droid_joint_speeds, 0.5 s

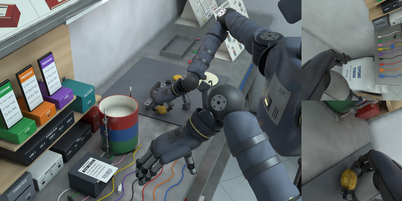R joints 81 83 -126 122 9 -59 73, 398 -449 31, -2 -42 -91, 100 -5 0, 28, tips 15 17 124, 15 76 125, 6 44 70, -10 41 62, -21 40 56. L joints 76 61 -42 123 72 -102 50, 475 270 374, 0 0 -100, -100 0 0, 96, tips 15 12 123, 21 -106 124, 4 -106 125, -13 -107 122, -28 -104 102. Torso joints 784. Base. Camera 574 861 973, -8 -82 -56, -100 8 2

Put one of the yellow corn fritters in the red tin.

[0.10, 0.14, 0.11, 0.13, 0.18, -0.05, -0.24, 0.87, 0.000, 0.000, 0.000, 0.000, 0.000, 0.000, 0.000, 0.000, 0.000, 0.000, 0.000, 0.000, 0.000, 0.000, 0.000, 0.00, 0.00, 0.00, 0.00, 0.00, 0.00, 0.00, 0.00, 0.000, 0.000, 0.000, 0.000, 0.000, 0.000, 0.000, 0.000, 0.000, 0.000, 0.000, 0.000, 0.000, 0.000, 0.000, 0.000, 0.000, 0.000, 0.000]
